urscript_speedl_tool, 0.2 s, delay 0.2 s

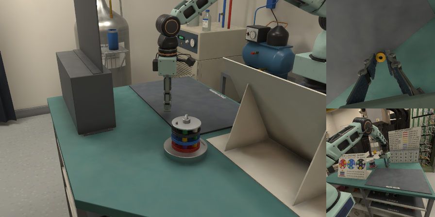R 14 415 968, 0 100 1, -6 1 -100, 26. Base. Camera 470, 0 41 91, 100 0 0

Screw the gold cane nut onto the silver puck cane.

speedl(in_tool([0.023, 0.175, -0.143, 0.00, 0.02, -0.25]), a=5)
rq_move(226)
set_base([0.000, 0.000, 0.00])
